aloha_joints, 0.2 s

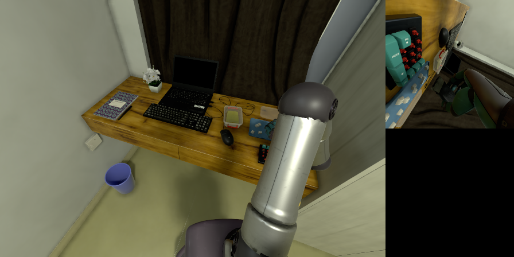R joints 20 43 -34 111 -65 -83 -42, 548 -248 125, 90 -32 -29, 34 94 0, 36, tips 15 22 124, 22 72 125, 4 73 125, -12 64 121, -28 68 110. Torso joints 559. Base. Camera 21 154 694, 68 1 -74, 1 -100 0
[0.349, 0.750, -0.587, 1.945, -1.137, -1.453, -0.741, 0.37, 0.015, 0.022, 0.124, 0.022, 0.072, 0.125, 0.004, 0.073, 0.125, -0.012, 0.064, 0.121, -0.028, 0.068, 0.110, 0.559, 0.000, 0.000, 0.000]

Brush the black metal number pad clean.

[0.349, 0.749, -0.586, 1.954, -1.136, -1.456, -0.749, 0.21, 0.019, 0.059, 0.110, 0.020, 0.050, 0.118, 0.004, 0.059, 0.120, -0.012, 0.065, 0.122, -0.028, 0.068, 0.110, 0.559, 0.000, 0.000, 0.000]
